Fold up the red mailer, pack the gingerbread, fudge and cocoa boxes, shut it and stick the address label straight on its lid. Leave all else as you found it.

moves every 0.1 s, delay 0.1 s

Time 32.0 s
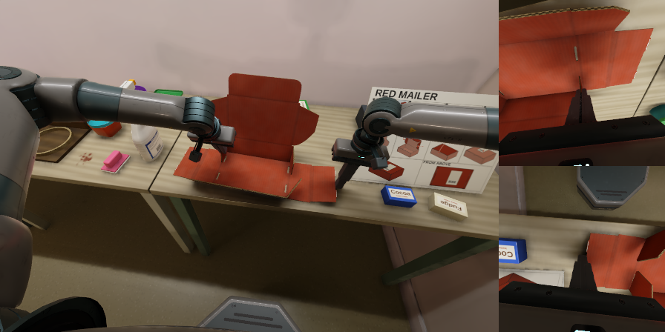C549 R572636348497600500403497522000e642550298 L476629382509588546402500519002e388551337

R474487506505500520500 L503502498498502500500
R471497507505500520500
R469507507505500519500
R472510506504500515500
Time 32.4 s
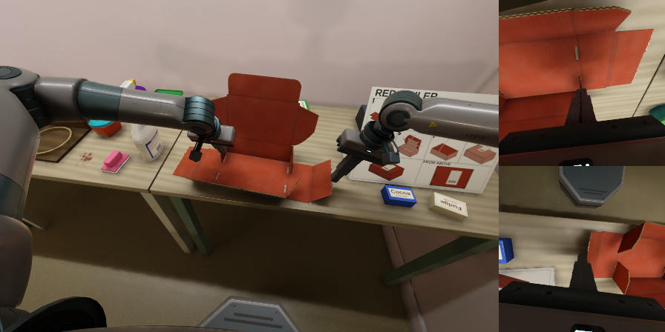C549 R565629350476597505406475522000e646550293 L476629382509588546402499519002e388551338

R476505505502501510500
R481492505501504504500
R485480505499508499510
R488477505499514498500
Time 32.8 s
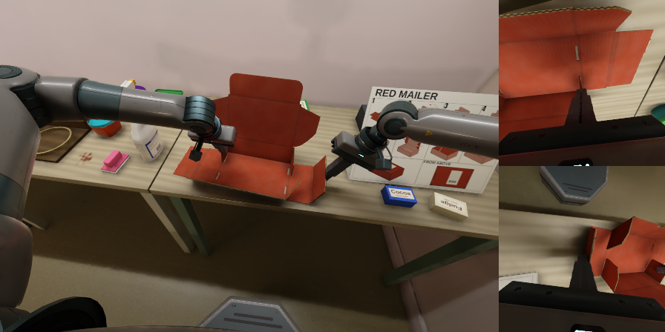C549 R557631351464593508410463522000e646555292 L476629382509589545402499520002e388551337

R490479505498519498514e494485510
R493484502498523500500
R493487500499525500517
R493491495500526501500
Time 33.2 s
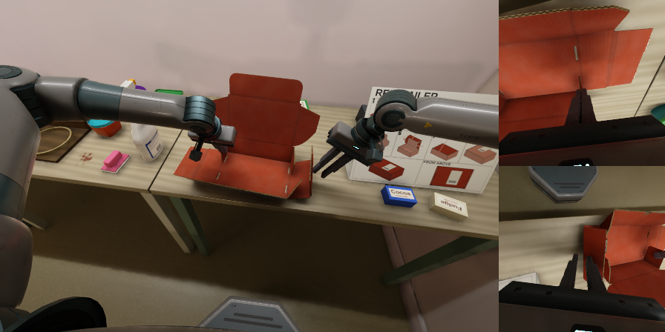C549 R554625353467594513415465539020e644551295 L476629382509589545402500520002e388551337

R494493491500526502518
R493495489501526503500
R492497488501526503518
R490498487501525503500
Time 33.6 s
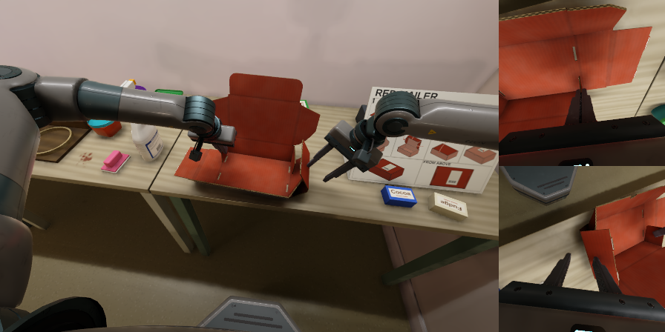C549 R552622351471593522430464562055e645550294 L476629382509589545402500521002e388551337

R487500486501524503519e494502508 L500503499
R485501485501523503500
R484502485501523504519
R482502487501523504500 L499504499501500500500
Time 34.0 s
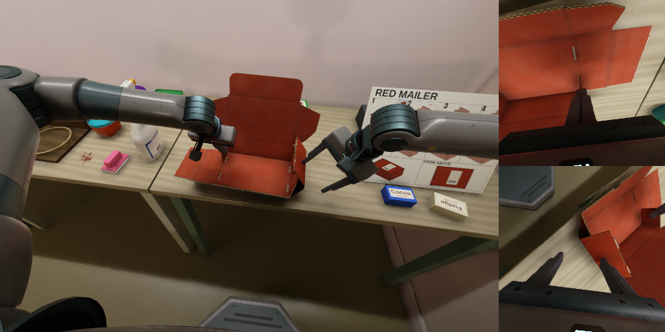C549 R549622347474592530449461577091e644550296 L476629382510589545402500521002e388551338

R482502489501523504506 L499506498503500499500
R478503494502522504500 L498511496509500498500
R475503498503521504507 L498516495514500497500e495522496
R472503501503521504500 L498518493516500497500
